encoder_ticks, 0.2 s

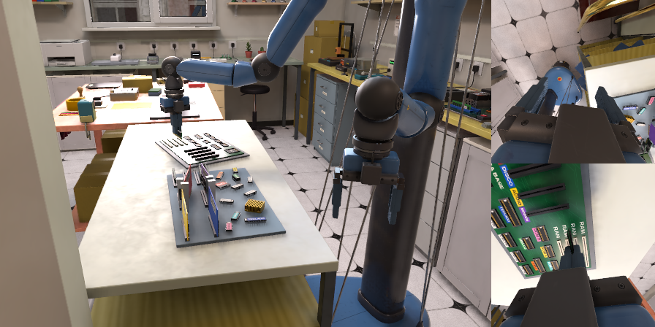R joints 30 24 72 0 -96 -127, 514 -465 76, 0 0 -100, 99 12 0, 5. L joints 28 -6 118 0 -111 25, 354 364 114, 1 1 -100, 81 -59 0, 94. Torso joints 805. Base. Camera 827 879 477, -37 -85 -37, -92 40 0
2388,2321,2867,2050,954,604,5,2371,1980,3386,2046,788,2337,94,805,0,0,2048

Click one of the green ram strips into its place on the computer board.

2432,2348,2813,2049,981,560,0,2372,1981,3386,2046,788,2337,94,805,0,0,2048
